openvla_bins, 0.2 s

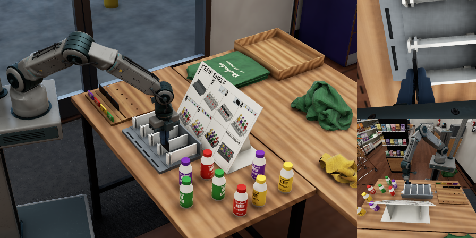R -54 86 2212, 0 81 58, 85 -31 42, 4. Base. Camera 1438, 0 -82 -58

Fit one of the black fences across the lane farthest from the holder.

126 131 128 128 128 128 1 128 128 128
